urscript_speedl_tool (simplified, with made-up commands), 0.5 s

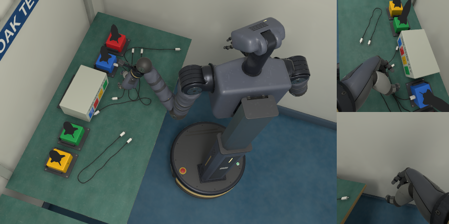R 410 1492 1082, -60 76 24, 37 1 93, 23, tips 15 21 125, 15 73 125, 6 44 74, -10 40 66, -21 40 59. L -167 1460 820, -44 69 58, 24 -53 81, 23, tips 15 -20 124, 15 -73 125, 6 -44 74, -10 -40 66, -21 -39 59. Base. Camera 1635, 5 91 40, 100 -5 0

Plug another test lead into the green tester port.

right: speedl(in_tool([0.000, 0.000, 0.000, 0.00, 0.00, 0.00]), a=5)
right: rq_move(194)
right: set_thumb([0.000, 0.000, 0.000])
right: set_index([0.000, 0.000, 0.000])
right: set_middle([0.000, 0.000, 0.000])
right: set_ring([0.000, 0.000, 0.000])
right: set_little([0.000, 0.000, 0.000])
left: speedl(in_tool([-0.020, -0.053, 0.052, 0.37, 0.11, 0.02]), a=5)
left: rq_move(192)
left: set_thumb([0.000, 0.000, 0.000])
left: set_index([0.000, 0.000, 0.000])
left: set_middle([0.000, 0.000, 0.000])
left: set_ring([0.000, 0.000, 0.000])
left: set_little([0.000, 0.000, 0.000])
set_base([0.000, 0.000, 0.000])
